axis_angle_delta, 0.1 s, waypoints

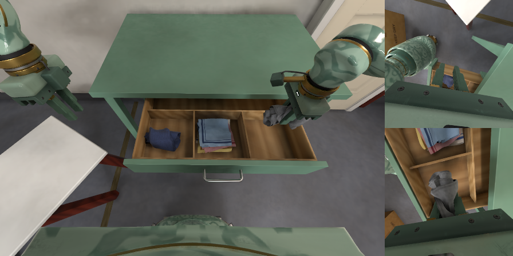R 466 -277 816, 4 0 -100, 100 0 4, 21. L 438 306 880, -14 -7 -99, 99 0 -14, 21. Base. Head 0 60. Camera 213 0 1185, 50 0 -87, 0 -100 0

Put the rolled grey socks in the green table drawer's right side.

right position: -0.6 0.0 -1.9; rotation: -0.13 -0.97 -0.19 2.6; gripper: 1.7
left position: 0.0 -0.1 0.1; rotation: -0.63 -0.05 -0.78 0.1
base: 0.0 0.0 0.0
head: 0.0 -0.6
